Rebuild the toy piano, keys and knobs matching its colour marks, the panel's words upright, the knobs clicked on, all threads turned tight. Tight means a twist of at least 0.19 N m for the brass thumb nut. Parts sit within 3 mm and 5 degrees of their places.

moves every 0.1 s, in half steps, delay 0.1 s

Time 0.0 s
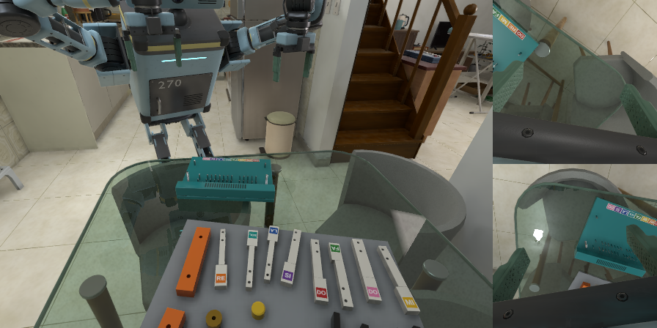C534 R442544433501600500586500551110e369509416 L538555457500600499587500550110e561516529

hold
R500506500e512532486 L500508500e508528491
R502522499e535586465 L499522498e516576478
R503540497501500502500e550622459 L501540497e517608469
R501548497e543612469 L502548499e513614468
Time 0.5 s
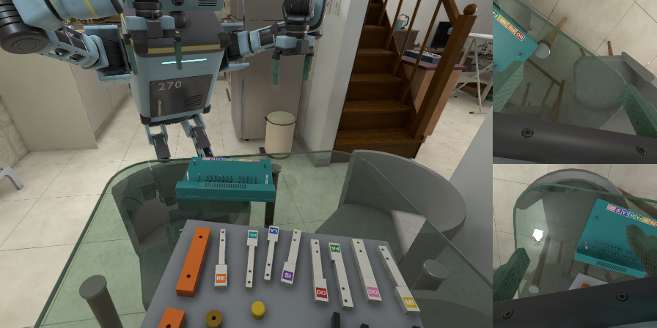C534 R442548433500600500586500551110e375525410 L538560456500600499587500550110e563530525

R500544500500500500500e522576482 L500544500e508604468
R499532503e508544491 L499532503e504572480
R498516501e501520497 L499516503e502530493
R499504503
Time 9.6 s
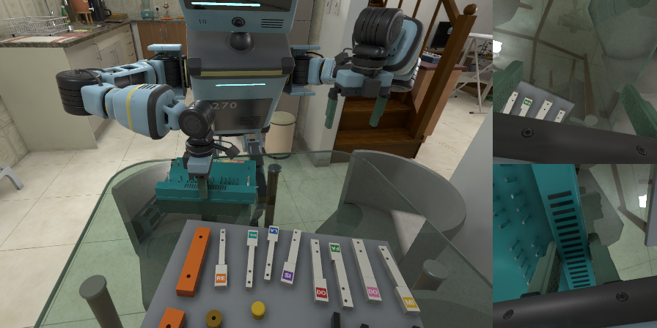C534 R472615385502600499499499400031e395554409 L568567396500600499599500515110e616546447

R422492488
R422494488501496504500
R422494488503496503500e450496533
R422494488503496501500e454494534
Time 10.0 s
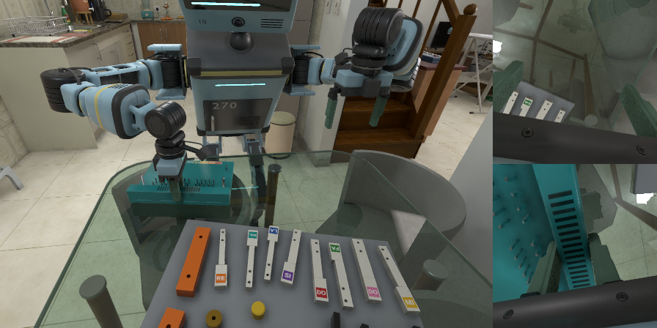C534 R453615381502600499502499400031e383554417 L568567396500600499599500515110e616546447

R431494487501496502500
R442498490503496501500
R458502493
R470504497501496504500
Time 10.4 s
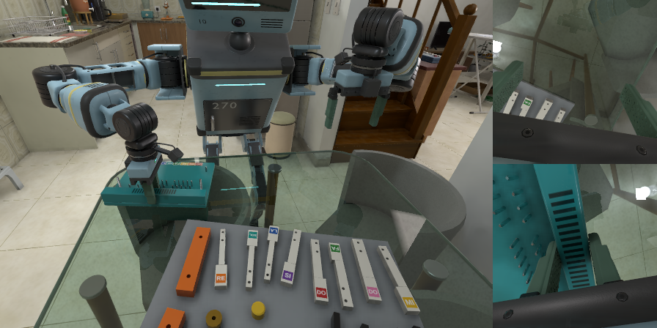C534 R441615379502600500504499400031e375555423 L568567396500600499599500515110e616546447

R480502498
hold
R494502500
hold
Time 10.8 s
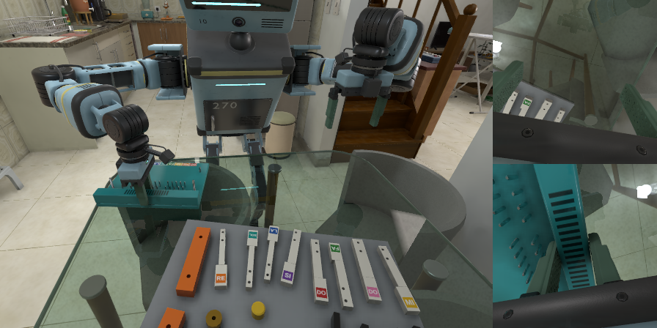C534 R438615379502600499504499400031e374555424 L568567396500600499599500515110e616546447

R498502501501496502513 L500500500500500500460
L501502496500494500460
R499500503 L503506491498486501460e503492503
R501484502e500496500 L507512483498478501460e505482509
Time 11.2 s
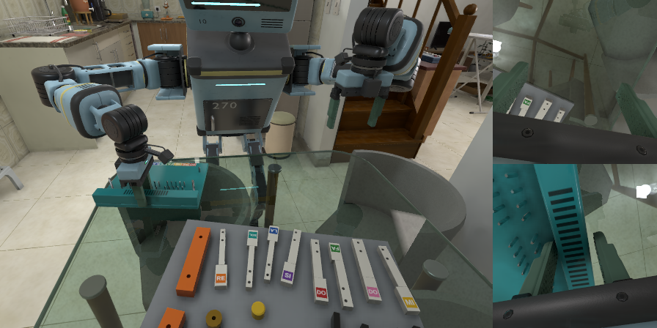C534 R438615379502600499505499400044e374555424 L568567396500600499598501518086e616546447

R502466499501500502500e504486499 L510514480496470501460e501478510
R505456496501510502500e507480496 L512516477496466501460e504478511
R511452490500520500460e512478492 L511514475496464501460e501476508
R515468487500528500460 L511516475496462501465e499484504
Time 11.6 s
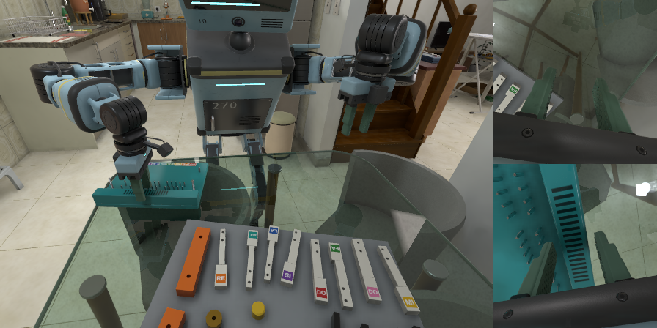C534 R439606378501600500498500400040e375551423 L570571390499600497590502543021e617541449

R515484482500534500460 L510516473496462501500
R515496482500536500500 L510518473497464503500
R517498482500536500500 L511518475497464503500
R518500484500536500500 L513516475496464501500
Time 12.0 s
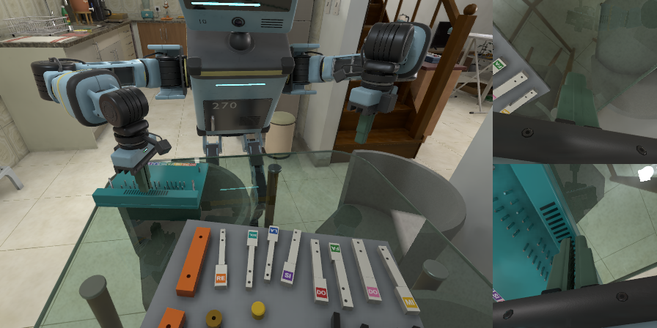C534 R442604374501600500475500403000e379550420 L572574385499600494577505564000e617541448

R516500484500536500500 L510516473496464501500
R515502482500536500500 L510518473497464503500
R515502482500536500500 L511516475497464503500
R516500484500536500500 L511516475497464503500
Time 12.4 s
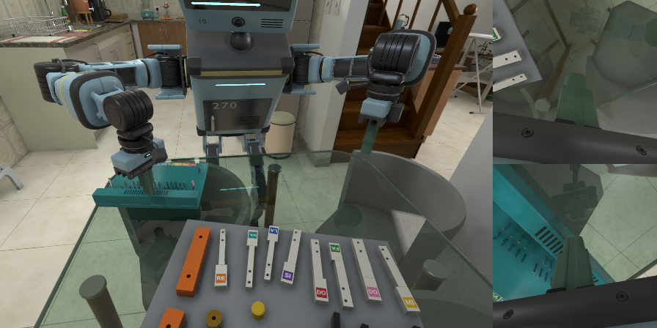C534 R445605371501600500449500414000e383550417 L575578379499600492556507583000e616543447

R516498484500536500500e521490487 L511516475495464504500
R516500484501536502500 L511518475495464504500
R517500482500536500500 L511516475497464503500
R517502482500536500500 L510518473497462505500
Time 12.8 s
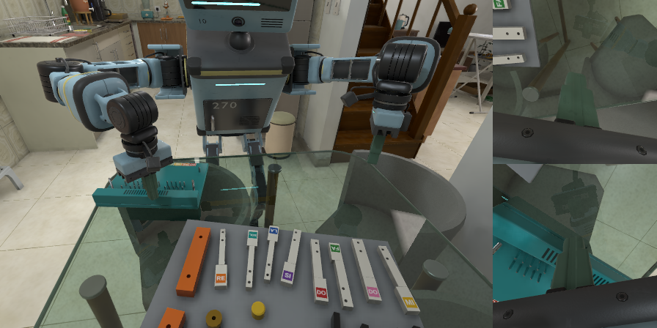C534 R449604367500600500428500431000e388549414 L577581374498599489531511595000e615544446

R515500482500536500500 L510516473497462505500
R516500484500534500500 L511516475497464505500
R516500484498534501500 L511516475496464506500
R518500484498536501500 L510516473496464506500
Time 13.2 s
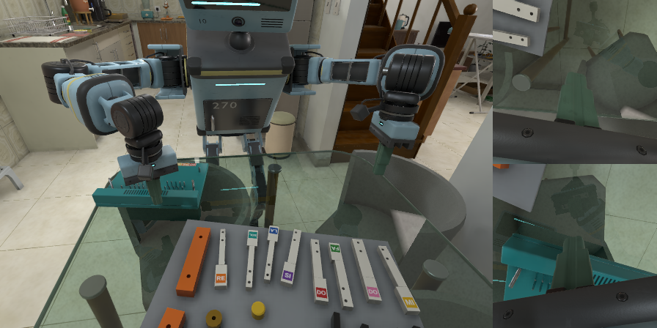C534 R453605363500600500410500456000e392549411 L580586368498599486498514599000e614546444

R517500482500536500500 L511516475497464505500e494502494
R515500482500536500500e524492490 L511518475497464505500e492500490
R516498484500536500500 L513516475497464505500
R518498484500534500500 L510514473496464506500
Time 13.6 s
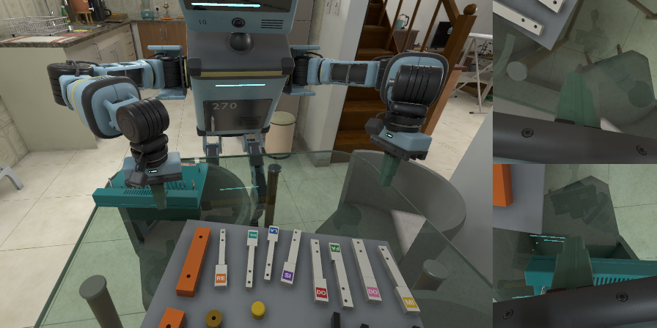C534 R457604359500600500402500483000e397548409 L582589362498599484471515594000e612547442

R514506485500534500500 L511518475496464506500
R514510485500532500500 L510516473496464508500
R512516486500528500500 L511516475498464507500
R510526491498520501500 L511516475498466507500
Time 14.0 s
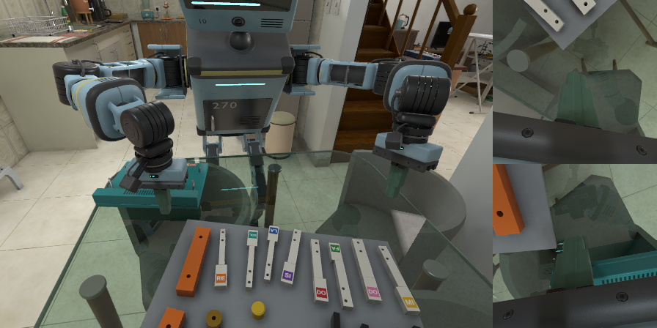C534 R460606356500600500400500504000e402549407 L584592357497598481448515584000e609549440

R504530494498512501500 L510518473496466508500
R501520497 L510516473496464508500
L511516475496464508500
L511516475496464508500
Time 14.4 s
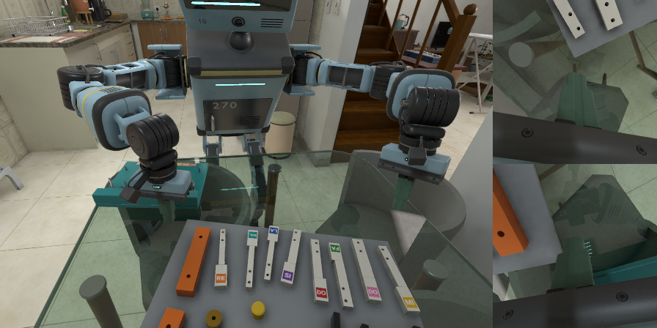C534 R460611355500600500401500512000e402551406 L587597351497598478424512564000e607551437

L513516475498464507500
L510516473498464507500
L508516474497466509500
L511518475497466509500
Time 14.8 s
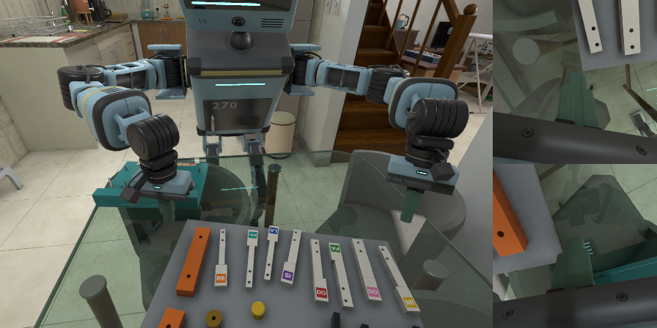C534 R460611355500600500401500512000e402551406 L589600346497597476411508544000e603554434

L512520477497466509500
L510522478496468508500
L508528479498472507500
L508534485499480504500
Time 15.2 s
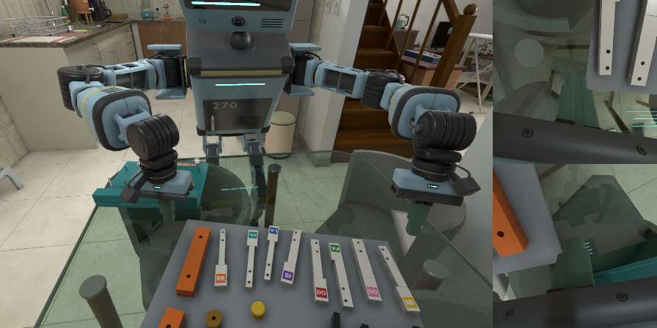C534 R460611355500600500401500512000e402551406 L591605340496596473402501518000e599556432

L503532491499488503500
L501520497
hold
L502500499
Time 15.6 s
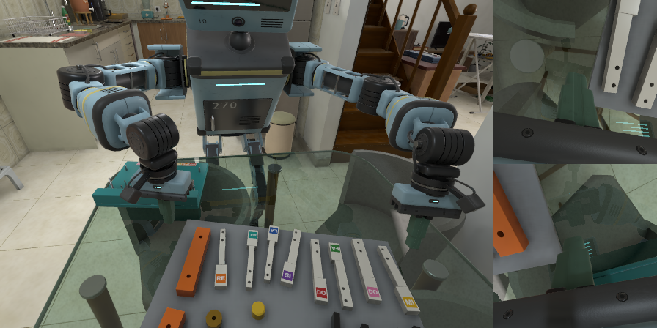C534 R461611355500600500401500512000e402551406 L592610339497596473401500512000e598559431

hold
hold
R504516499 L497514499
R506534498 L492530496
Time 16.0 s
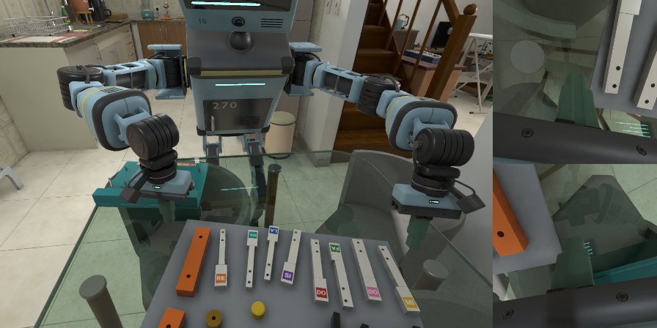C534 R461611355500600500401500512000e403551406 L592610339497596473401500513000e597559431

R508548498 L492544494
R512550498 L490546495
R518534498 L482530497
R523514499 L477512501
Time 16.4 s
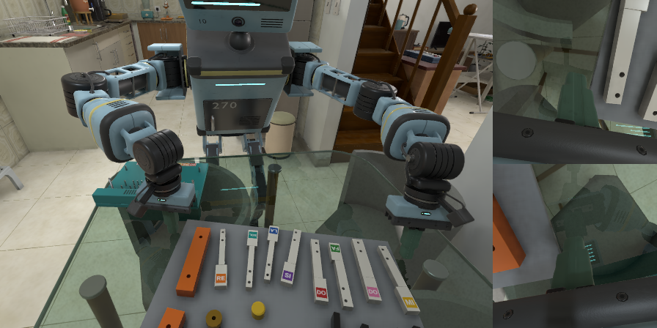C534 R463621355500600500401500512000e405556405 L589619338497596473401500513000e595563430

R527508498 L475502502
R528508497 L480502502
R527508498 L479502501
R527508498 L479502501501502504500
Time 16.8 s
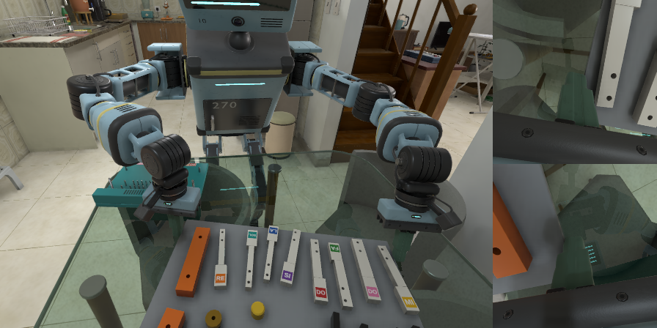C534 R464621354498600500401497513000e408556404 L587619338499596472401502511000e596563430

hold
R527508498500498494500
hold
hold
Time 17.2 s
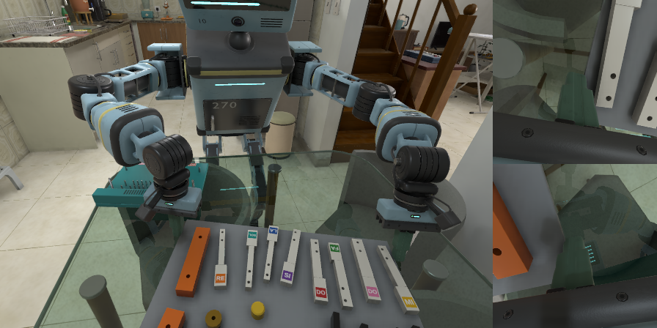C534 R464621354497600501401496513000e408556404 L587619338499596472401502511000e596563430

hold
R528508497
R536508501 L490502503
R546508506 L500502506
R563508511 L513502508
R571508517499498492500 L520504510502504506500
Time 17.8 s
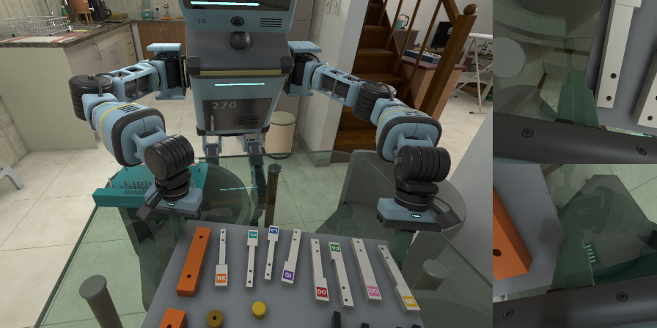C534 R467621355497600500401497513000e411556403 L590619339499596472401503511000e598563431

R571508519 L521504514
R575508522499500492500 L525504517
R578508527e536496495 L529504518502506506500
R580508531e538498494 L530504520
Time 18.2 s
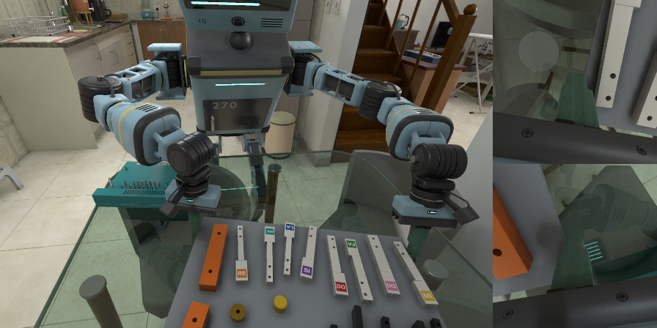C534 R479621359497600500401497514000e417555402 L601619342499596472401503512000e604563435

R575508536499500492500 L528504522502506506500
R572508542 L525504525502508506500
R567508543500502494500 L523504530
R564508548 L522504535502508508500
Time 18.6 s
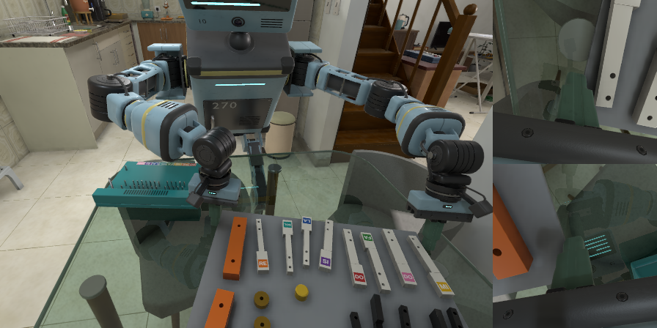C534 R489621367497600500401497516000e423554401 L612619348499596472401503514000e611564440

R559508552502502493500 L517504541502510508500
R555508553502502493500 L514504544502510506500e540494539
R550508557502504493500 L509504547502512506500
R546508558502504493500 L504504551502512506500
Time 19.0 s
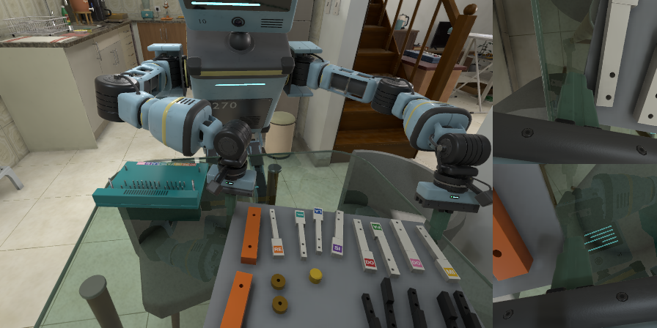C534 R497621375497600499402497519000e426554401 L619619356498596472402503518000e620563450

R543508562502504493500 L497504554502512506500
R539508563502504493500 L489504556502514506500
R536508564502504493500 L479504557504514507500
R536508564502504493500 L472504555504514507500
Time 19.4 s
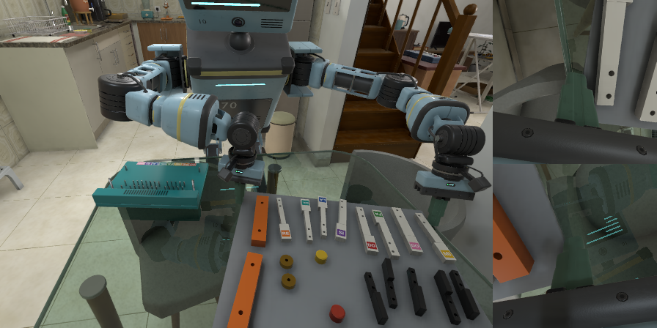C534 R502621388497600499403497523000e428553401 L623619369497596472403503524000e628563461

R534508565502504493500e515500499 L466504549502514508500
R534508571502504493500e519496500 L461504542503514510500
R532508574504504492500 L459504535503514510500
R533510575503504491500 L458504526503514510500
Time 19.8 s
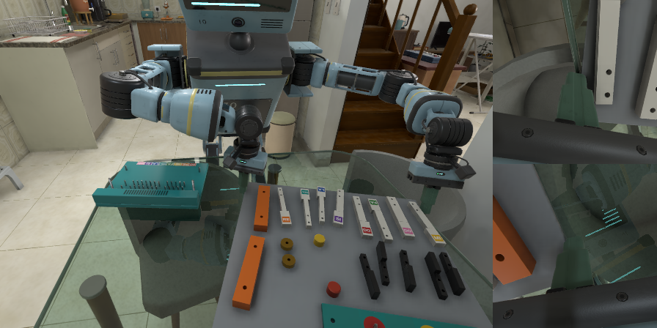C534 R503621398495600498404496527000e429551401 L624619377496596472404504527000e633562470

R531510576503504491500 L457504516
R529510570503504491500
R526510561505504490500
R525510557505504490500
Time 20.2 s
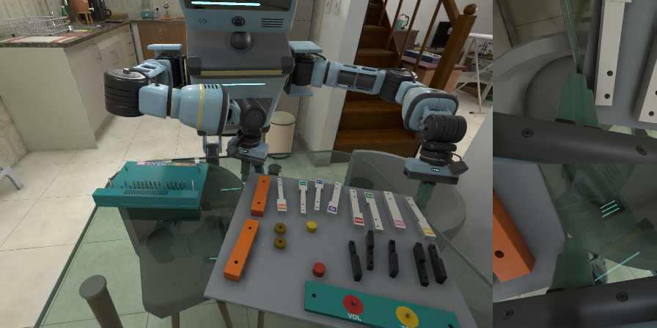C534 R504620411495600499405496530000e432551401 L623619379496596472404505529000e633562472

R524508541
R522508535503500491500
R520508523501500491500
hold
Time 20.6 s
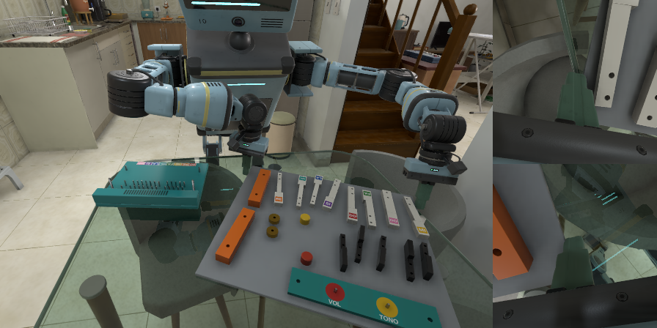C534 R505621418497600499406497533000e433551401 L623619379495596472405504530000e633562471

L467504502
hold
hold
R505506515 L480504498
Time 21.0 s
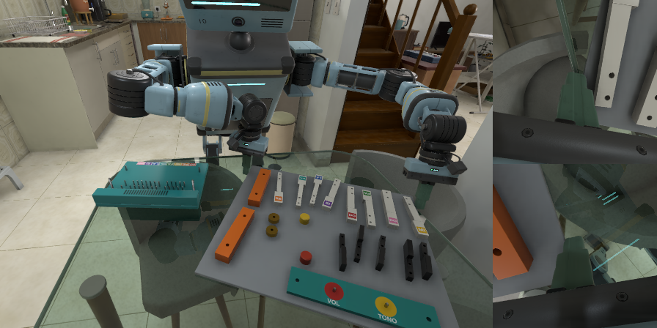C534 R505621419497600499406497533000e433551401 L623619379495596472405504530000e633562471

R493496517 L492498494
R490464514 L496474495
R495426504e483452506 L503442497
R496402501 L503420501
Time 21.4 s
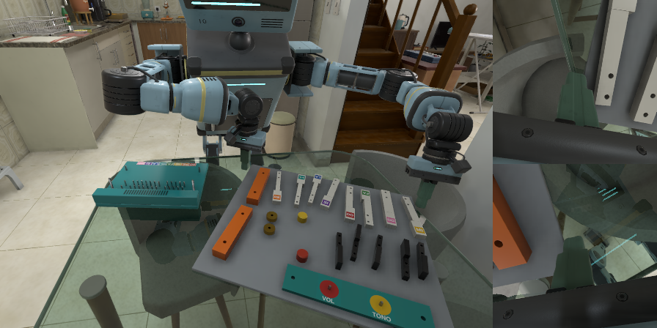C534 R503610421500600500405500532000e430547401 L622611378491596474405500533000e633561470

R491396497500500500532 L503408501501500502532
R463410489 L499410498
R432432480 L499420498
R410456475 L499438498e495474491
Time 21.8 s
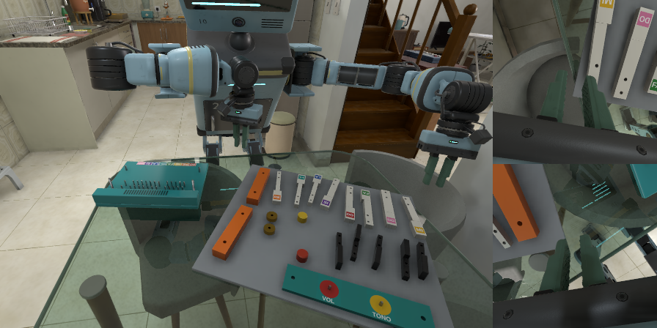C534 R496593419500600500405500532028e419537404 L623594378491596474405500533032e632555469

R398478472 L500458500e497480497
R396492471 L500480500e498488494
R396498471
R396500471502500499500
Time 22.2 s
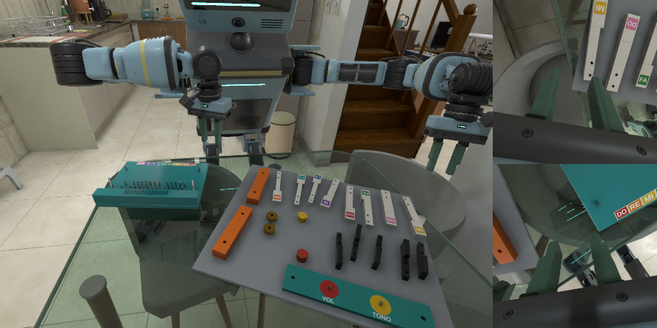C534 R470590412500600500405500532032e395539411 L622589378491596474405500533032e632552468

R396500471e400516556
R396500471
R396498471
R396500471
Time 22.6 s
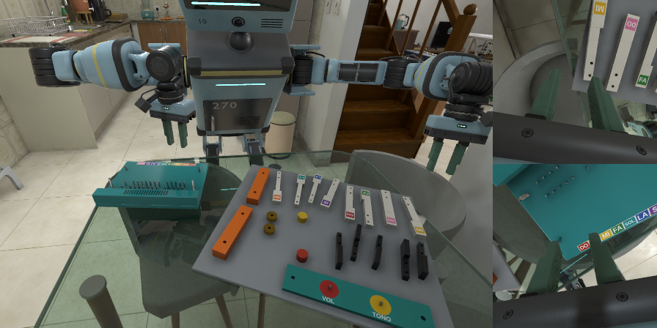C534 R447590405501600500405501532032e375544425 L622589378491596474405500533032e632552468

R396500471
R398500472
R405498474
R428500479
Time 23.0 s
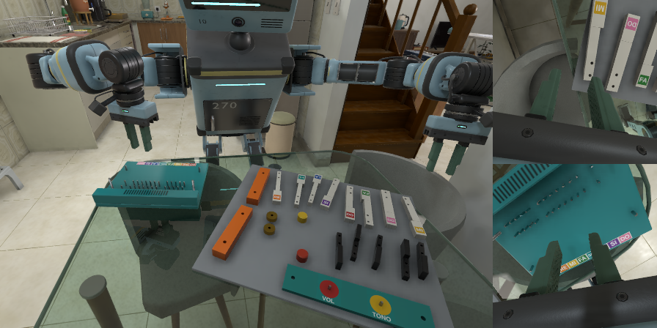C534 R425589399501600500405501533032e362550439 L622589378491596474405500533032e632552468

R451500485
R477500493
R493500498
hold
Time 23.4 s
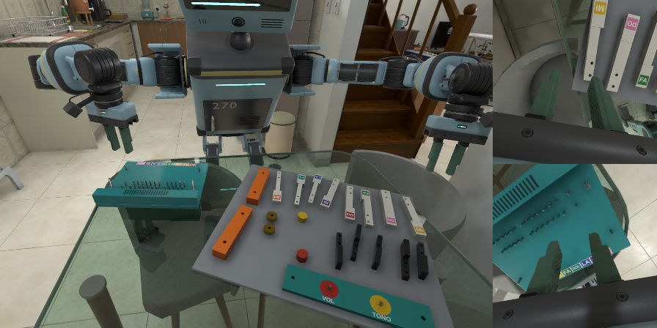C534 R421590398500600500405500532032e360551443 L622589378491596474405500533032e632552468

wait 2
B500500493
B500499480
B501498466
B501498454
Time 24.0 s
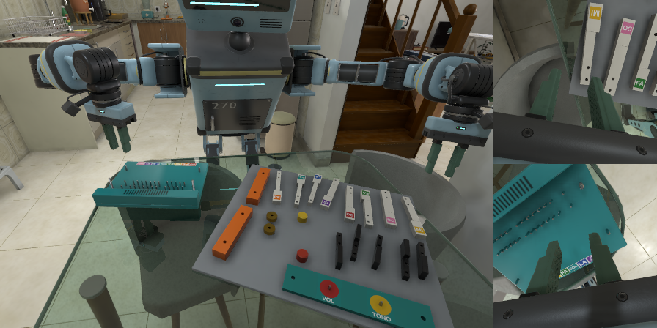C534 R416589401500600500407500536032e355551450 L617589373490596474407500536032e629552460

B501498444
B501498436
B502497430
B502497427
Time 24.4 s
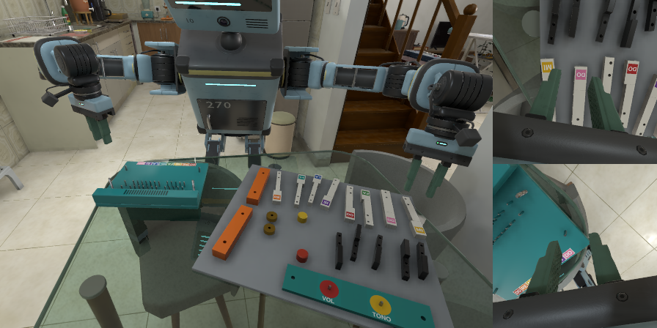C534 R396589415500600500415500552032e344551476 L589589352485596477415500552032e615552434

B501497427
B501497430
B501498435
B501498443
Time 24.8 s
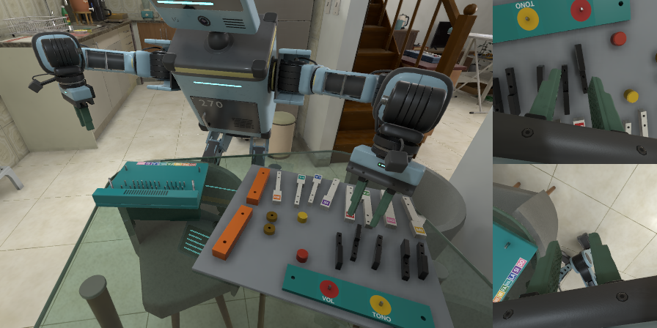C534 R373590441500600500430500571032e338551508 L545589333480596481430500571032e593552409

B501498453
B501499465
B501500479
hold
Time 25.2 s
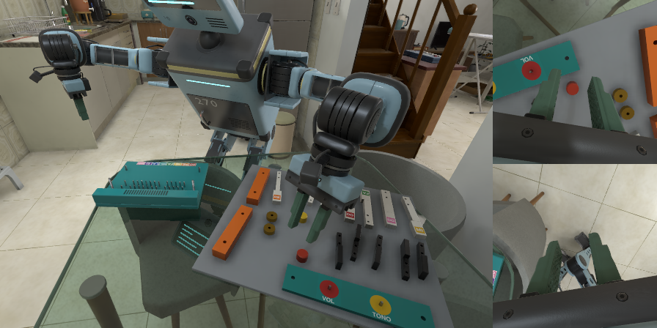C534 R365590453500600500438500578032e338551524 L524589328478596483438500579032e580552398

hold
hold
hold
hold
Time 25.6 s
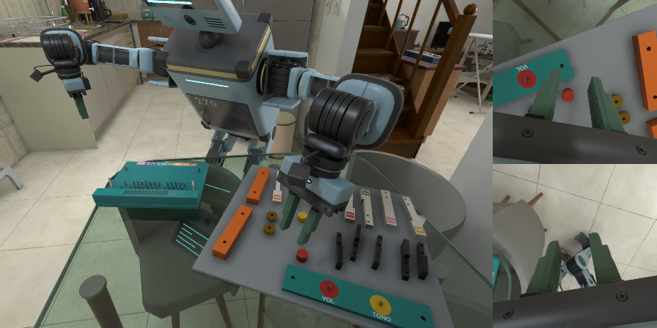C534 R365590454500600500438500579032e338551524 L524589327478596483438500579032e580552398

L503500501500500500497
L513504515502496499500
L526508529506492498500
L545514548507486496500
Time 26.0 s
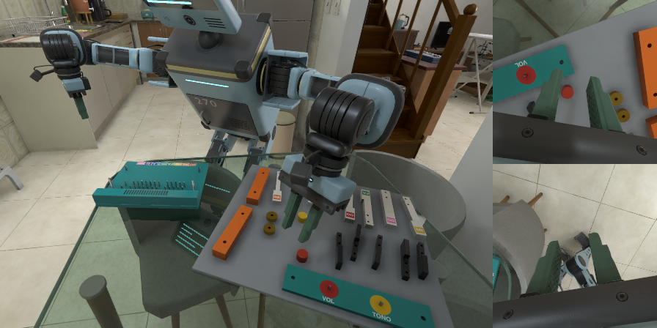C534 R365590454500600500438500579032e338551524 L528590332480597485435499576029e583552400

L560518567509480495500
L569520576511478494500
L572520579513476494500
L575520581513476494500
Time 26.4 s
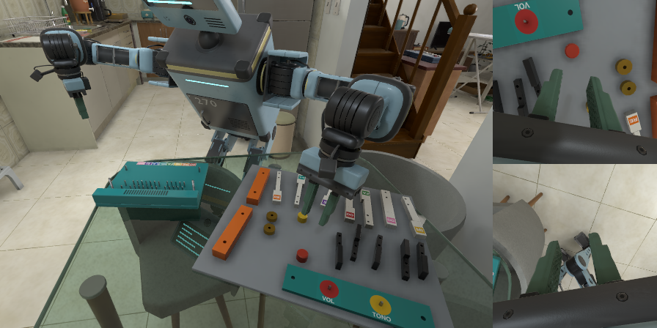C534 R365590454500600500438500579032e338551524 L543594348487598489423497563029e597555411

L575522581513476494500
L573522581512476492500
L572522579510476492500
L572522578510478492500
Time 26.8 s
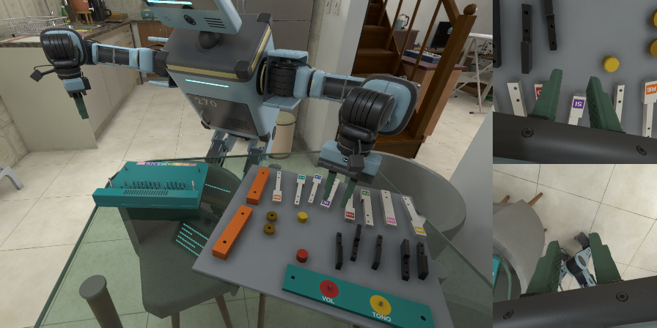C534 R365590454500600500438500579032e338551524 L557599363493600494413497550029e609557427

L567526575510478492500
L560532567508480493500e529512564
L552538555506484494500e523512558
L533538536504490494500e515508539
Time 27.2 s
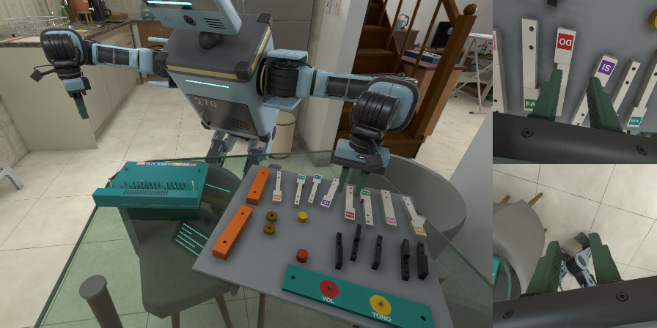C534 R365590454500600500438500579032e338551524 L571606378499600499407499536029e615560442

L517536520503494497500
L507522508
hold
hold
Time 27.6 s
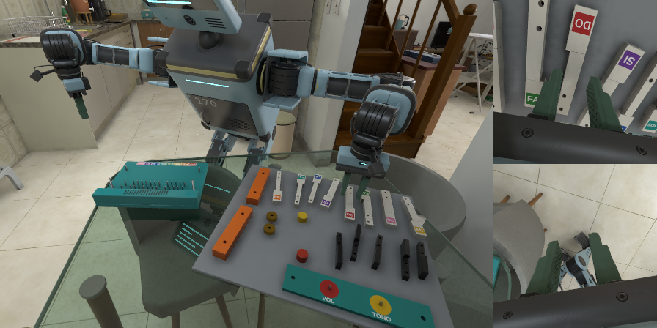C534 R365590454500600500438500579032e338551524 L573610380500600500406500534029e616560445

L501514497
L503530497
L504532499500502500500
L502526499
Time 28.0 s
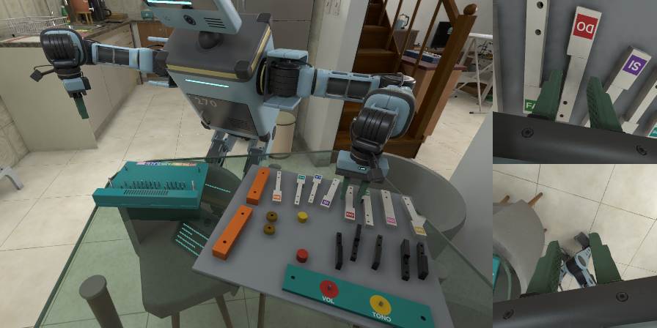C534 R365590454500600500438500579032e338551524 L574615380500600500406500534029e616560445

L502516499
hold
L500500500
L500498500500500500482
hold
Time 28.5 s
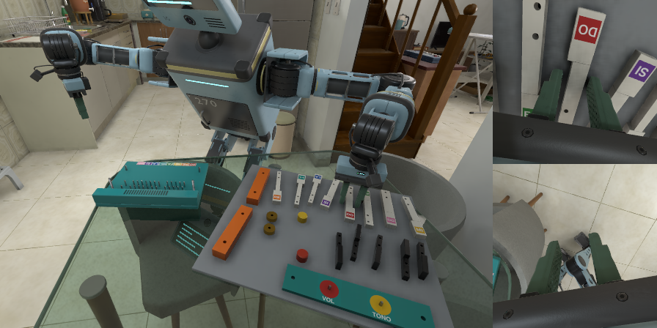C534 R365590454500600500438500579032e338551524 L574617380500600500406500535029e616560445

L500500500
hold
hold
hold
